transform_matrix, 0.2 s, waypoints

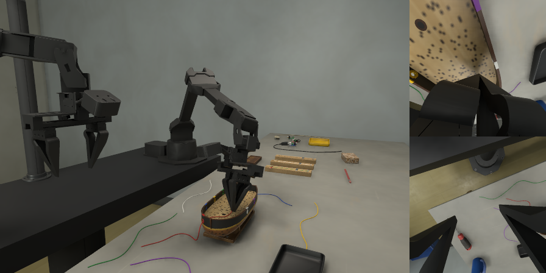R 312 -173 203, 1 -2 -100, 0 100 -2, 66. L 503 98 66, 3 -36 -93, 85 -49 21, 0. Camera 798 -468 355, -54 82 -19, 83 55 -1
right matrix: -1.000 -0.001 0.006 0.312 -0.002 1.000 -0.023 -0.173 -0.006 -0.023 -1.000 0.203; gripper: 0.066
left matrix: 0.531 0.847 0.026 0.503 0.794 -0.487 -0.364 0.098 -0.296 0.214 -0.931 0.066; gripper: 0.000

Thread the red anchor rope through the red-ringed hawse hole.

right matrix: -1.000 0.002 0.012 0.312 0.002 1.000 -0.017 -0.173 -0.012 -0.017 -1.000 0.203
left matrix: 0.532 0.846 0.031 0.503 0.795 -0.486 -0.365 0.098 -0.293 0.219 -0.931 0.066; gripper: 0.016
